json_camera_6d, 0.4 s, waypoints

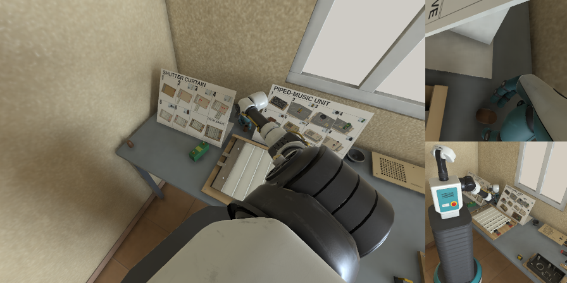R 184 -91 950, 27 67 69, -50 -52 70, 42, tips 15 18 124, 24 75 126, 6 76 125, -10 40 67, -21 39 60. Base. Head -42 54. Camera 1542, 0 -58 -81
{"arm": {"position": [0.184, -0.091, 0.950], "rotation": [-0.825, 0.531, -0.193, -0.496, -0.518, 0.697], "gripper": 0.042, "thumb": [0.015, 0.018, 0.124], "index": [0.024, 0.075, 0.126], "middle": [0.006, 0.076, 0.125], "ring": [-0.010, 0.040, 0.067], "little": [-0.021, 0.039, 0.060]}, "base": [0.000, 0.000, 0.000], "head": [-0.732, 0.944]}

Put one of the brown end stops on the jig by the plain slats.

{"arm": {"position": [0.188, -0.078, 0.965], "rotation": [-0.822, 0.538, -0.189, -0.496, -0.511, 0.703], "gripper": 0.032, "thumb": [0.015, 0.023, 0.124], "index": [0.024, 0.070, 0.126], "middle": [0.006, 0.071, 0.125], "ring": [-0.010, 0.040, 0.067], "little": [-0.021, 0.039, 0.060]}, "base": [0.000, 0.000, 0.001], "head": [-0.731, 0.944]}
